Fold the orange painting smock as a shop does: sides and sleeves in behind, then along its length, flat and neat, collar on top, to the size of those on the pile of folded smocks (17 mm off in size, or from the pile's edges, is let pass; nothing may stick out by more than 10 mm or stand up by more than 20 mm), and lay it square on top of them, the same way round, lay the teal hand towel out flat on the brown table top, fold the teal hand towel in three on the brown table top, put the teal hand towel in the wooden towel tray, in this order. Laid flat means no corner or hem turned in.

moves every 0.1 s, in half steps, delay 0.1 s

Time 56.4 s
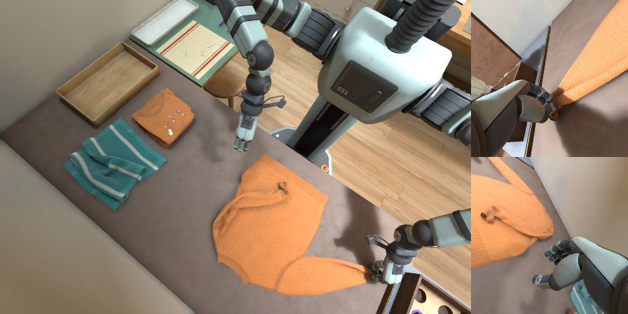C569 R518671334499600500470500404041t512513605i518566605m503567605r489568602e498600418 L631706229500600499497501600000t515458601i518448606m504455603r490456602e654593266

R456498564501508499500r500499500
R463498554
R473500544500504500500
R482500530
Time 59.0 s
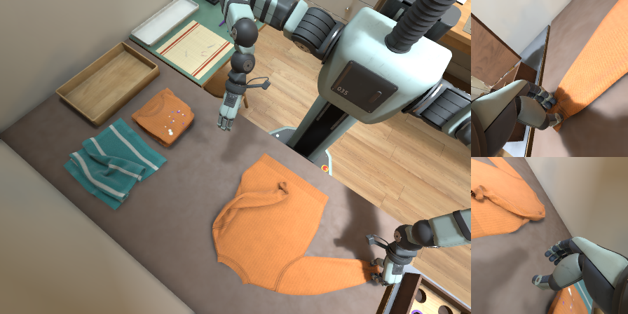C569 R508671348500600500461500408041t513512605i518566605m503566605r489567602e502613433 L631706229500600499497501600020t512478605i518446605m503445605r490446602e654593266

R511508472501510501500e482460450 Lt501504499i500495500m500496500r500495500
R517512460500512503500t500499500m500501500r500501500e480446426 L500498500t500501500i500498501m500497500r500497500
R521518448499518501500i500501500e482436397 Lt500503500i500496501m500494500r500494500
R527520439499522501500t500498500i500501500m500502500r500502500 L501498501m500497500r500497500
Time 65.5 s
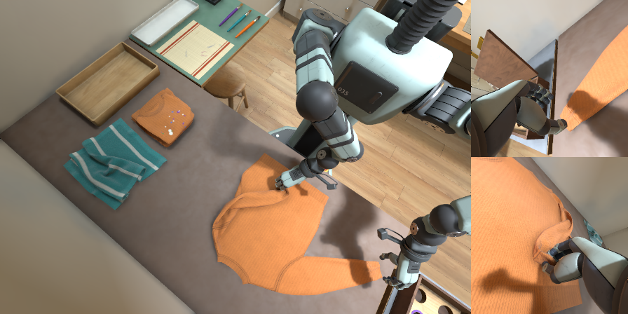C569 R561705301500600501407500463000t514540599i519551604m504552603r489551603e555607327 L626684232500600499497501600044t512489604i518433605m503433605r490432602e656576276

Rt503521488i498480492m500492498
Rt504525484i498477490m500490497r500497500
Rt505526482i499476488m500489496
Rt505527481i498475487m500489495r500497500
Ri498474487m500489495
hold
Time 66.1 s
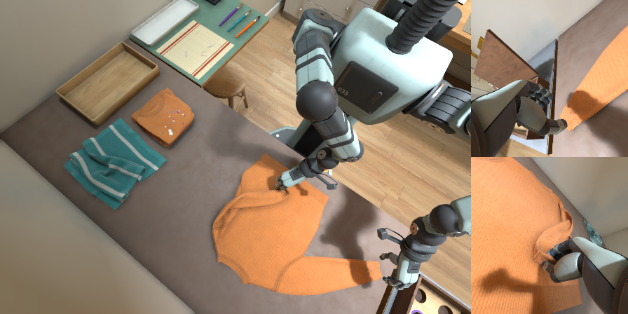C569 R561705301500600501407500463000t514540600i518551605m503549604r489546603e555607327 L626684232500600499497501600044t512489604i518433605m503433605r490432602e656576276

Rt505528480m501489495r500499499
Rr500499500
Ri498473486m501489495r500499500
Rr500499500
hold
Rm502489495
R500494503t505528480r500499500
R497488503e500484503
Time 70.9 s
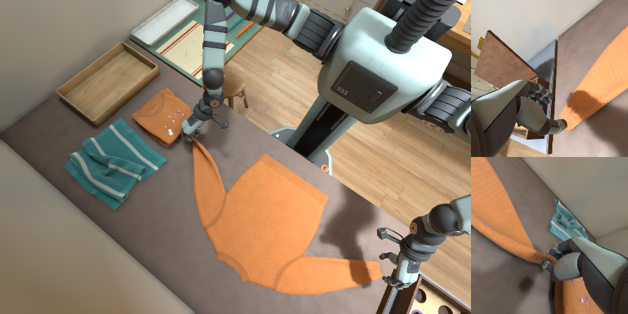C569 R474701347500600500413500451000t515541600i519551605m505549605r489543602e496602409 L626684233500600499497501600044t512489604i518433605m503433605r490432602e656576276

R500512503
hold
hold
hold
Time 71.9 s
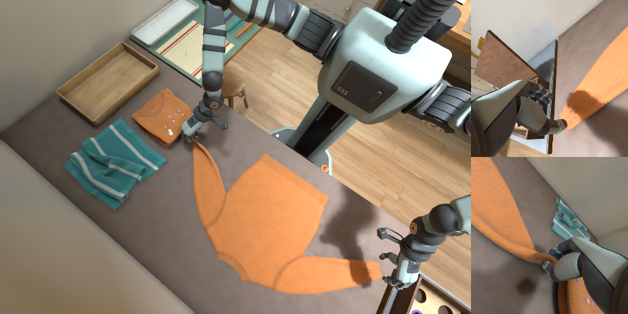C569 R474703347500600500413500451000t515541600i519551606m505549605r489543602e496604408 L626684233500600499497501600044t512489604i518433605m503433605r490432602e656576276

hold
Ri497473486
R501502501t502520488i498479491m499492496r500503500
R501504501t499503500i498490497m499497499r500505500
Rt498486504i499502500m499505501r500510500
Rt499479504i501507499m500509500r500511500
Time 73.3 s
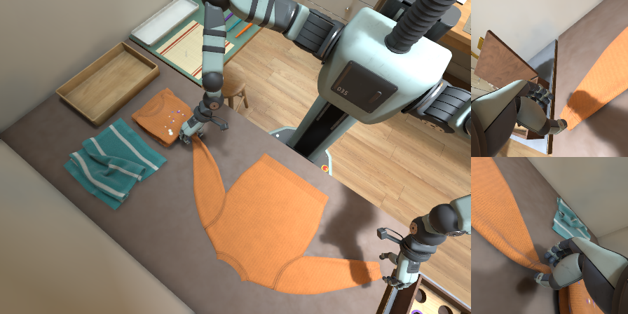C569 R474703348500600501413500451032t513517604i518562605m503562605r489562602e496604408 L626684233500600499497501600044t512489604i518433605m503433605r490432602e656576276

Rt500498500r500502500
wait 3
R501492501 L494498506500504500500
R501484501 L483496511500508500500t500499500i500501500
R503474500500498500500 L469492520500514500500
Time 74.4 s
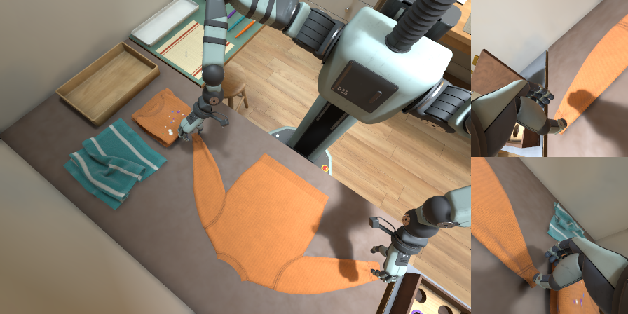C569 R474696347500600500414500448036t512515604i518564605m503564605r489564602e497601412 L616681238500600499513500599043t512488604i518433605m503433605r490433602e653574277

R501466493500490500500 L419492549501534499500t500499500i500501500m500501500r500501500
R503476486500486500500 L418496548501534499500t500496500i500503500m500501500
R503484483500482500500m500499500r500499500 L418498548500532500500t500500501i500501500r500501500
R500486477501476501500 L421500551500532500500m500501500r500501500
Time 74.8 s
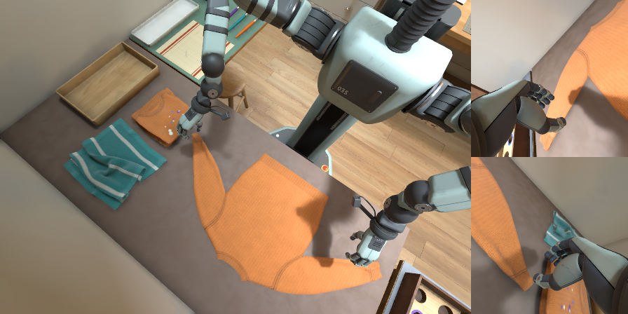C569 R474689345500600500419500441036t512515604i518564605m503564605r489564602e498599416 L598680249501600500537500593038t512486604i518435605m503434605r490434602e643572279

R500486472500472503500i500499500 L422500552500532500500t500501500m500501500r500502500
R500486466500470503500 L422500552500530500500m500501500r500501500
R500488463501468501500t500501500 L423502551499530499500t500499500m500501500r500501500
R500490460501466501500 L425502549499530499500m500501500
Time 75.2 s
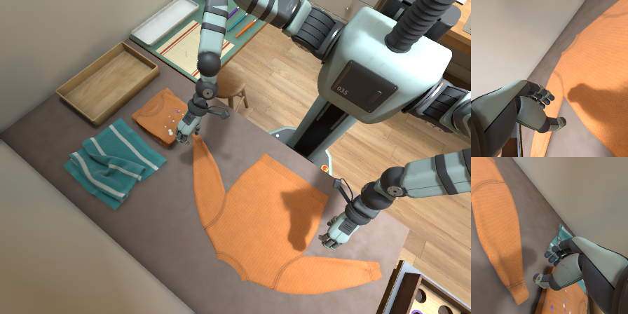C569 R474686339498600500433499426035t512515604i518563605m503563605r489563602e498598415 L580680261502600499558500581037t512485605i518436606m503435605r490435602e631572282

R500492458500464503500i500501500 L426502548500528500500t500499500i500501500m500501500r500501500
R500492458500464503500i500500501 L431500546499526501500
R500490458500466503500i500499500m500499500 L435502545497526500500m500501500r500501500e459514513
R502492459501466501500i500499500 L435502545499526499500e460516514
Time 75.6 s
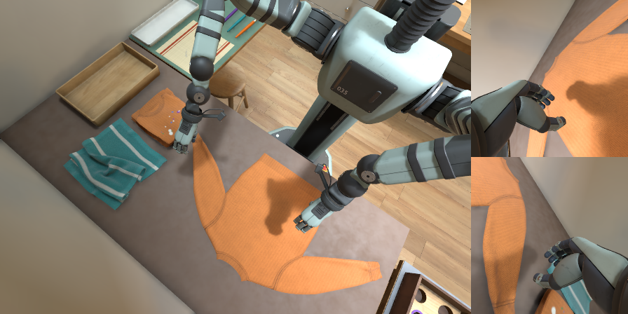C569 R472685329496600500458499409035t513516604i518563605m503563605r489563602e498596407 L561681273502600497576500565035t513484605i518437606m503437605r490436602e617574287

R503494458501464501500m500501500r500499500 L435502542499524499500t500499500i500501500m500501500r500501500e459516515
R503494458500464503500m500499500 L436502541497524500500
R503494458500466503500m500500501 L438502542499524499500m500501500r500501500
R504496459500466503500t500505500i500498500m500498500 L435502542499524499500
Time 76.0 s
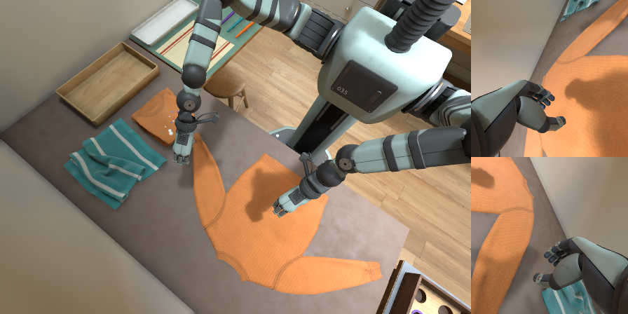C569 R472684320495600500480499402034t513516604i518562605m503563605r489563602e497596400 L548681281503600496586500551034t513484605i518438605m503437605r490437602e611577291

R507496459500464503500t500501500i500499500m500499500 L435502542497526500500t500499500i500501500r500501500
R510498459500464503500 L433504544497526500500
R511500460500464503500 L431506541497526500500
R514502460500466503500 L432510539499526499500e463538514
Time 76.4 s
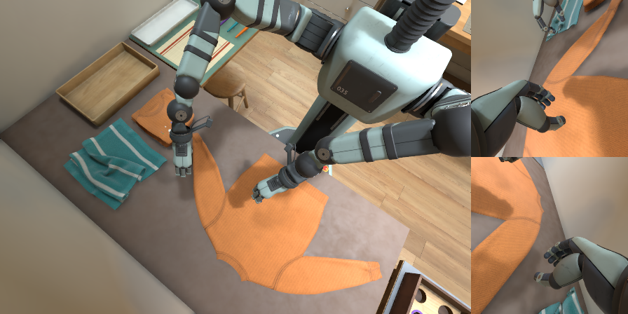C569 R472683311493600499507499400031t513518604i518561605m503561605r489562602e498597390 L533682291503600493594500534032t513483605i518438605m503438605r490438602e602581296

R517506460499466504500r500499500 L432510539499526501500e469548500
R520512458499464504500 L433514538499526501500m500501500e469558494
R521514456500464503500 L435518537497526500500e466566497
R524518456499466504500 L435522537496524501500e467568504
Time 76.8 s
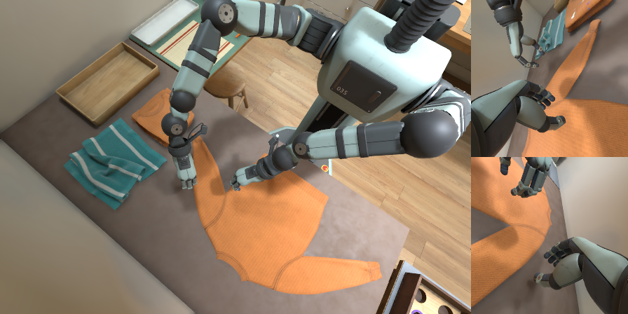C569 R476686300491600496537500407032t512517604i518561605m503561605r489562602e499602376 L516686301502600491599499512032t513483605i518439605m503438605r490438602e593594298

R527520459497466503500 L436522535496524501500i500501500r500501500e466572511
R527522462497466503500t500501500 L439522532496522501500t500499500e467574518
R527522462497468503500 L445522530497520500500e469570528
R526520466497474503500 L453520524499518501500e476564527
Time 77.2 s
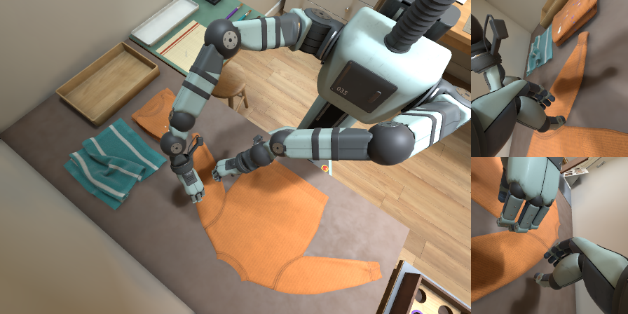C569 R480690292490599493557500418032t512517604i518561605m503561605r489561602e501607368 L503690307500599488600499497031t513483605i518439605m504439605r490438602e588605300

R523514475497478503500 L462512521499514504500e484574513
R516510484499486501500 L473506515499510504500
R511506492500492500500 L489506506499506501500
R508502497500496500500 Le500550500
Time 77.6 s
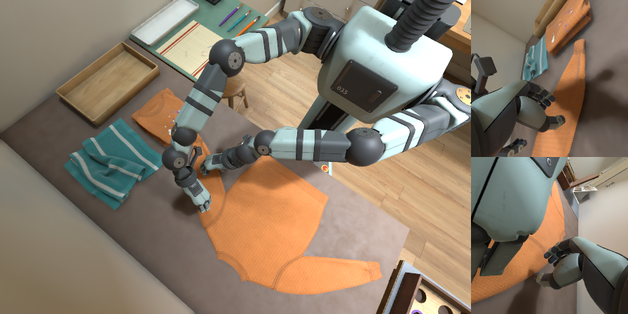C569 R484694286490599490570500429031t513518604i518561605m503561605r489561602e504614360 L494694312498599487599500485030t513482605i518440605m504439605r490439602e583620305

hold
L507500496499500499500
hold
hold
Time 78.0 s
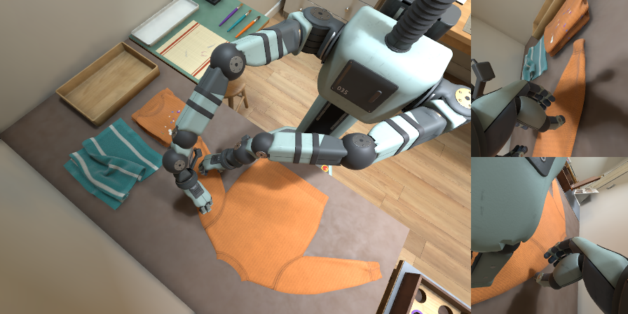C569 R484695285491599490571499430031t513518604i518561605m503561605r489561602e505615359 L494695311498599486599499485030t513482605i518440605m504439605r490439602e584624304

hold
hold
L506498500
L508498500
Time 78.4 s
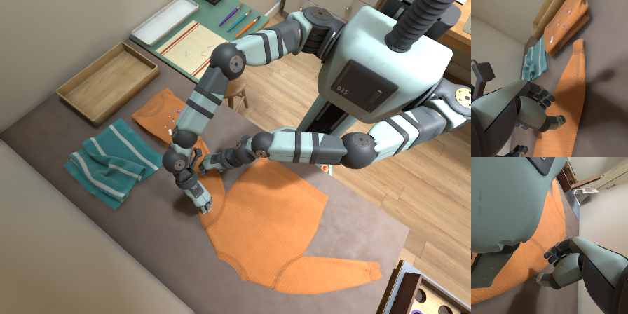C569 R484695285491599490571499430031t513518604i518561605m503561605r489561602e505615359 L494695311499599486599499485030t513482605i518440605m504439605r490439602e584624304

hold
hold
hold
R501502501e503514497 L503504500e499510504
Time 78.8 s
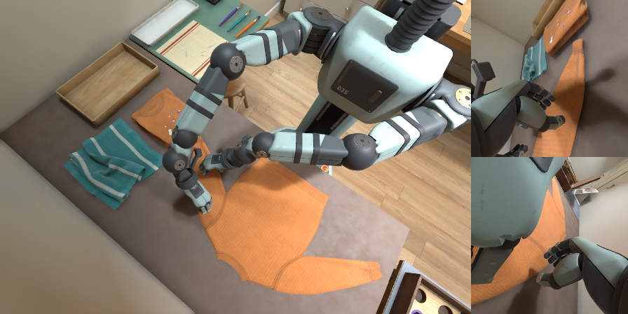C569 R484695285491599490571499430031t513518604i518561605m503561605r489561602e505615359 L494695311498599486599499485030t513482605i518440605m504439605r490439602e584624303

R503516500e503528497 L504516501e499524504
R504530501e501540496 L504530501e499534504
R503536503e503544497 L503536500e499540504
R503532500e501542499 L503532500e499538501
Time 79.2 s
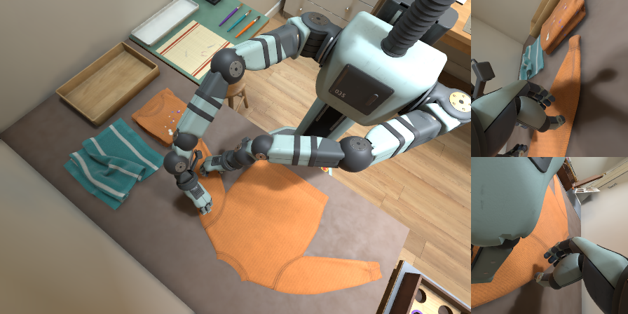C569 R484700285491599490571499430031t513518604i518561605m503561605r489561602e505619359 L494700311498599486599499485030t513482605i518440605m504439605r490439602e584628303

R503516500e501528499 L503516500e500524503
hold
L504498501
hold
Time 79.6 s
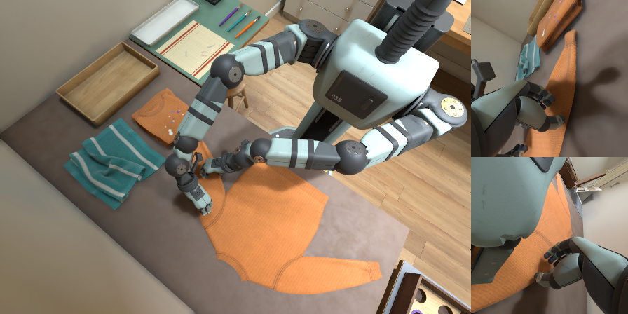C569 R484703285491599490571499430031t513518604i518561605m503561605r489561602e504624360 L494703311498599486599500485030t513482605i518440605m504439605r490439602e584633303

L504500501
hold
R504502501 L504502501
R504508501 L504508504
R503514500501500501500 L501510507
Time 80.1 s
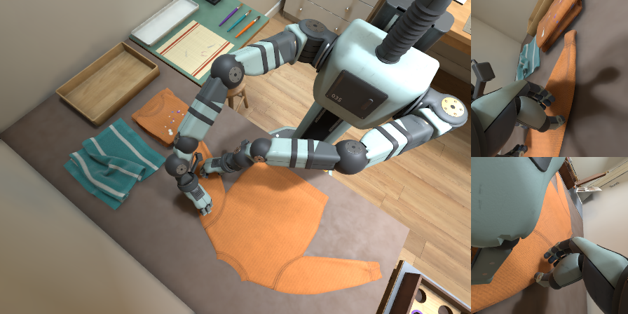C569 R484704285491599490571499430031t513518604i518561605m503561605r489561602e505624359 L494704312498599486599499485030t513482605i518440605m504439605r490439602e584633303

R503516500 L500510506500498503500
R504512501 L501508504
hold
R503502503 Li500499500
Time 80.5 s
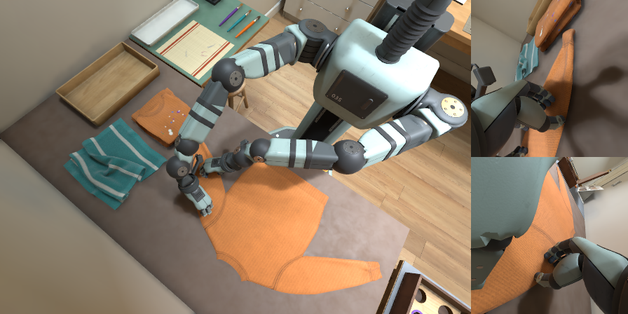C569 R484706285490599490571500430031t513518604i518561605m503561605r489561602e505626358 L494706313497599486599501486030t513482605i517440605m504439605r490439602e584635304

hold
hold
Rr500497500 Lt500499500r500503500e499510504
R503502500t501513497i500494499m500496499r500494500 L507502501t501488497i500506499m500503499r500506500
R504502499t503528490i499485496m500491497 L508502500t502473491i500514496m500507498
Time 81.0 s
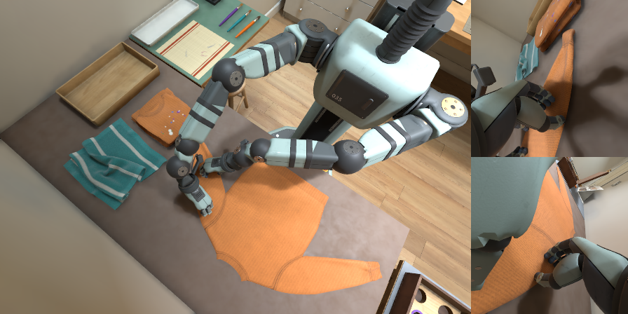C569 R484706285490599490571500430030t512518604i518561605m503561605r489560602e505626358 L494706313497599486599501486029t513482605i517440605m504439605r490440602e584636304

R506502500t505540480i499477492m500487495 L508500500t504462482i500522492m500512496
R506500500t505533482i499479492m500488496r500497500 L510500499t505467481i500521491m500512496r500503500
Rt503519489i500485494m501491498r500496500 L508498500t504477486i499517493m500510497r500504500
R506496500t503516490i500483493m501494499r500495500 L510498501i497519492r500505500
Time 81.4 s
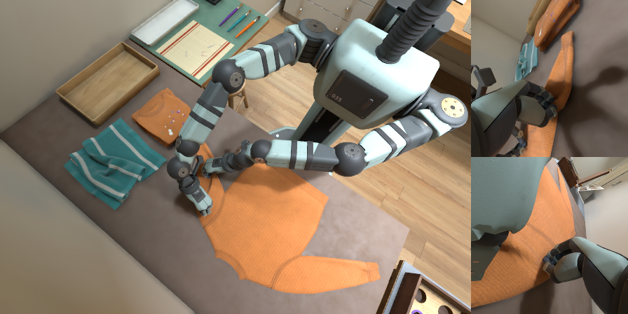C569 R484707284490599490571500430000t514545596i516549602m503548601r489555602e505626358 L495707312497599486599501486000t514456596i522451603m503450602r490445602e585635302

R506498500t499482508i502506502m500506504r500499500 L510498501t504483490i495517493m501507498r500505500
R507498499t498483508i498504502m499504504r500498500 Lt506481488i499520491m501509497r500504500
Rt499485508i496507503m499506504r500498500 L507498499i500521491m501510497r500504500
R504500499t501505499i498497500m500499500r500496500 L508500500t507480487i501522490m501511496
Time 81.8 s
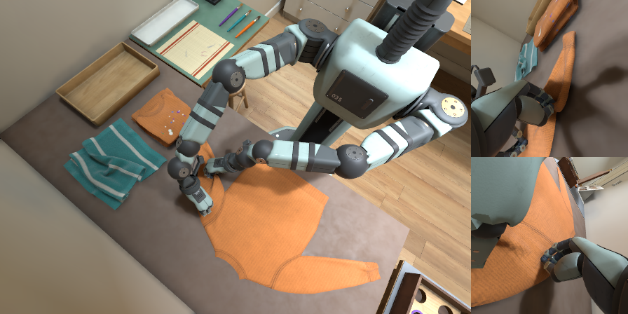C569 R485707284490599490571500430000t513538601i520549603m504550604r489552602e505626358 L496706312497599486599501486000t510456597i515450604m503449603r490451602e585635301

R506500497t504527487i499486495m501493497r500496500 L508500500t507479485i500523489m501512495r500503500
Rt506537475i499478490m501488494 L508500500t506477485i498523489m501512495
R506500500t505530478i499481490r500498500 L508500500t507477484i498523488r500502500
Rt506525481i499480490m500492496r500498500 Li499524488r500502500
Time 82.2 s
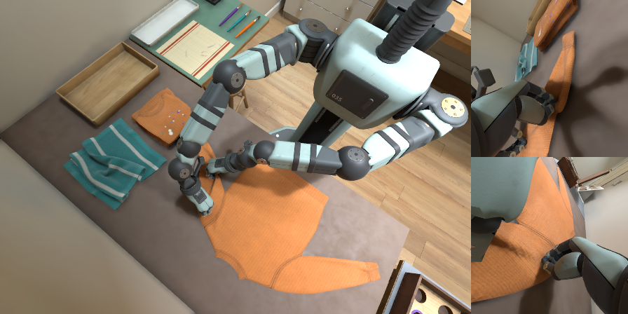C569 R485707283490599490571500430000t513545599i518547604m504546603r489547602e506626357 L497706312497599486599501486000t511456598i518451605m504451605r490454602e586635299

Rt500487506i500503502m499503503r500498500 Lt507476483m500513494
Rt500491506i500500502m499499503r500495500
R503500500t500494505i500499501r500494500 Li498525487r500501500
Rt501500502i500496500m500495500r500494500 Lt507475482r500502500
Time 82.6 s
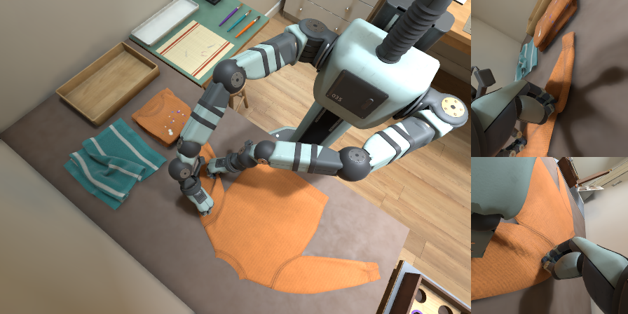C569 R486706283490599490571500430000t512539603i517548605m503547605r489545602e506626357 L497706312497599486599501486000t511456599i517452605m503451605r490455603e586635299

Rt501504500i500495500m500494499r500495500 Lm501513494
Rm500494499 Lm501513493
Ri500495499m500494499 Lt507474481i498525486
R503500503i500494499m501495500 Li497526486
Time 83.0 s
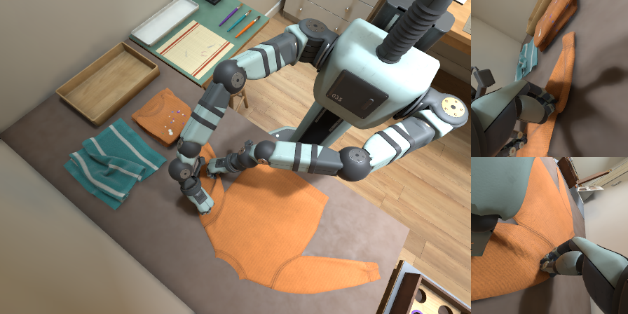C569 R486706283490599490571500430000t512537605i518544606m503542606r489538603e506626357 L497706312497599486599501486000t512456599i518452605m502452605r490457603e586635299

R503492503t502514496i500494498m501497499
R500486503t502516494i499493497m501497497r500501500 Lm503512494r500501500
R500484503501498499500t501509497i499498499m500501499r500504500 Lm503512494
R501488504503496497500t501504499m500500499r500503500
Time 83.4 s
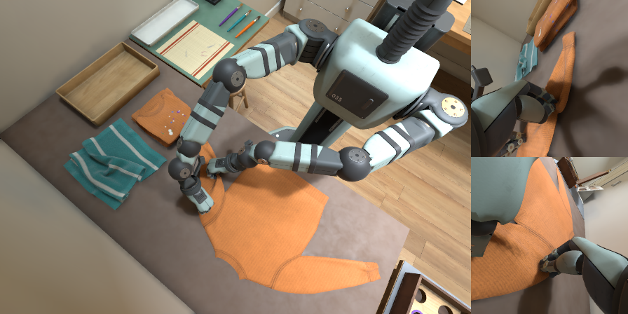C569 R486705283490599490571500430000t512537605i518542605m503541606r489538603e506625358 L497706312497599486599501486000t512456599i519452605m502453605r490457603e586635299

R501494504501496496500t501497499i500505501m500503499r500506500 Lt506473480
R501496504503496494500t502500499i501500500m500500499r500502500 Lt506473480m500513493
R500498506t501497499i500505501m500503500r500505500
R501498504504498496500t501500499i500503500m500501500r500501500 Lr500501500
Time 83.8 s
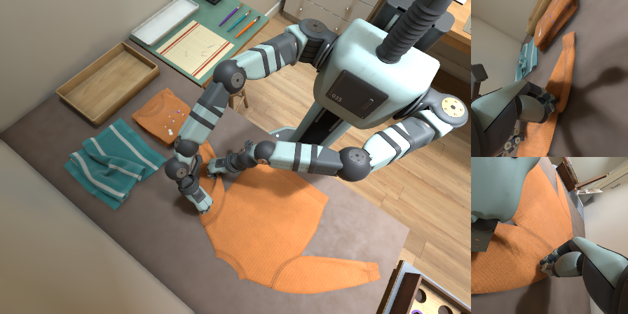C569 R485704284494599492573499432000t511535605i518543606m503543605r489543602e506627357 L497706312497599486599501486000t512456599i519452605m503453605r490458603e586635299

R500498506504498496500t501497500i500505500m500504500r500504500 Li497526486
R501498504503496494500t501500500i500503500m500502500r500501500
R501498504501496496500t501496500i500507500m500505500r500505500
R501498504503496497500t501500500i500505500m500501500r500501500
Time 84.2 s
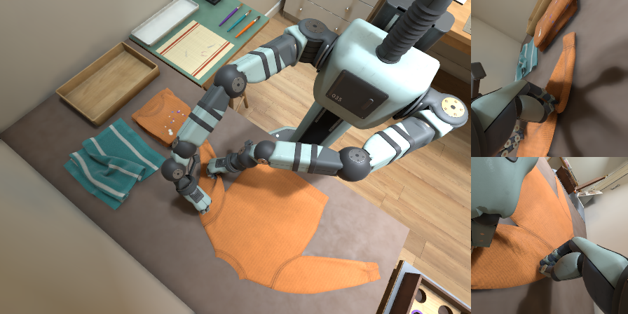C569 R485704285498600494575498434000t512532605i517543606m503546605r489546602e507630356 L497706312497599486599501486000t511455599i519453605m500453605r490459603e586635299

R501498504504498496500t501496500i500508500m500504500r500504500
R501500504503498494500t500494500i500508500m500506500r500506500
R501504504t500490500i500509500m500509500r500509500
R503510503t500489500i500510500m500511501r500511500
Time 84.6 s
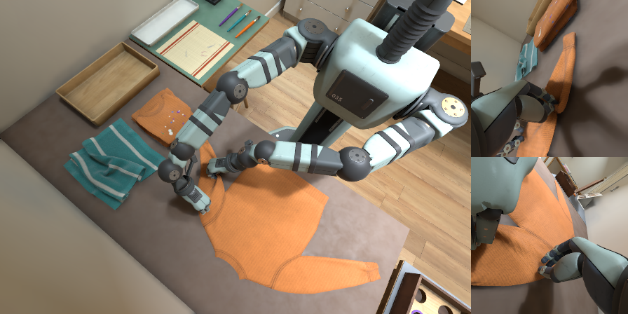C569 R484704286501600496576497435009t513529605i517551606m503550605r489550602e508635354 L497706312497599486599501486000t511455599i518453606m500453605r490459603e586635299

R504510501t500489500i500510500m500511501r500510500
R504508501t500492500m500507500r500508500
R506506503
R506504503
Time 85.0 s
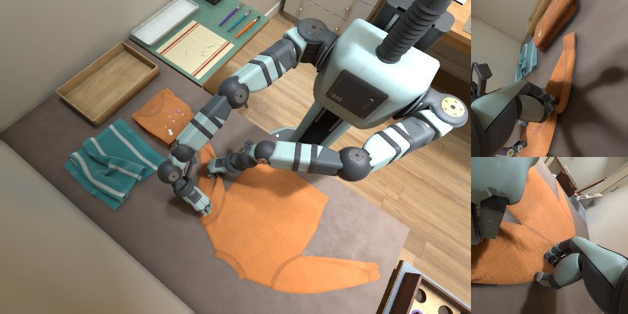C569 R484706285502600496576497435032t512517605i517562606m503562606r489562602e509638353 L497706312497599486599501486000t511455599i518453606m500453605r490459603e586635299

Ri500501500m500501500
Rt500498500
Ri500502499
Rt500497500
hold
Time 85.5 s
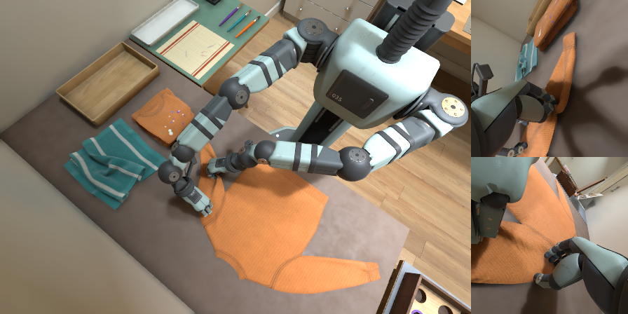C569 R484707285501600496576497435034t513516604i517563605m503563605r489564602e510638353 L497706312497599486599501486000t511455599i518453606m500453605r490459603e586635299

hold
R504506504i500500501
Ri500499501
Rm501501500
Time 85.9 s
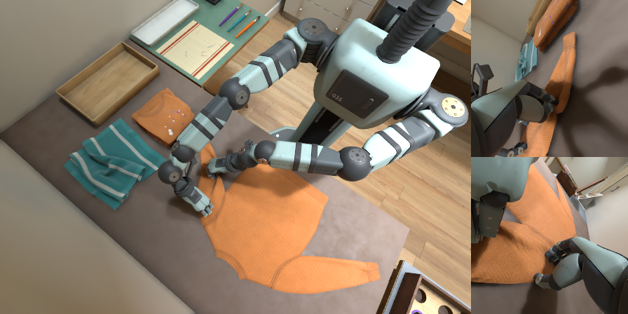C569 R484707285501600496576497435035t513516604i517564606m503563605r489564602e510639353 L497706312497599486599501486000t510454599i518454605m500453605r490459603e586635299

R504506504500500500500t500496501 Lt508474481
hold
Lm504514493r500501500
R504506504t500498501i500498500r500498500 Li497526485
Rt500502500i500497500m499499500r500496500 Lt508474480
Rt500511498i500493499m499497500r500493500
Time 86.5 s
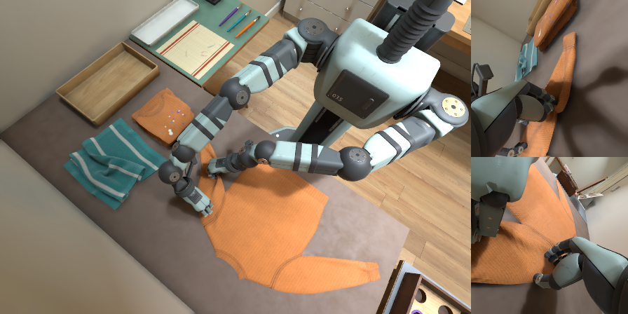C569 R484707285501600496576497435035t513516605i517563606m504564605r489564602e510639353 L497706312497599486599501486000t511454599i519453606m502452606r490459603e586635299

Rt501519496i500489498m500494499 Lm502516492
R506506503t501519495i500489497m500494498r500496500
Rt501514496i500491498m500494499r500496500
R506502503t500504499i500496499r500495500
